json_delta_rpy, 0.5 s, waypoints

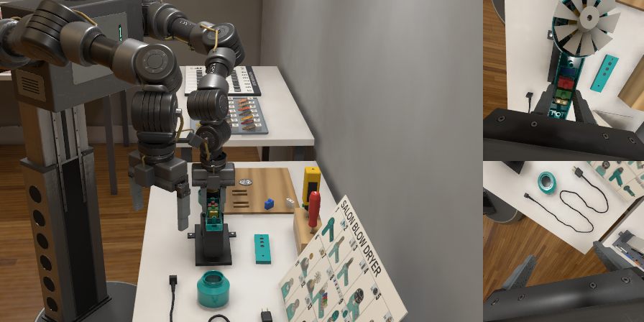R 670 -369 349, 0 0 -100, 100 -5 0, 110. L 543 -24 160, 0 0 -100, 78 62 0, 36. Base. Camera 1304 -1054 900, -50 76 -43, 83 56 2

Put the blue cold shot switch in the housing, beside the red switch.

{"right": {"position": {"x": 0.0, "y": 0.0, "z": 0.1}}, "left": {"position": {"x": 21.4, "y": 65.9, "z": 27.3}, "rotation": {"roll": 0.1, "pitch": -0.1, "yaw": 9.0}, "grip": 0.44}, "base": {"forward": 0.1, "left": 0.0, "turn_left": 0.0}}
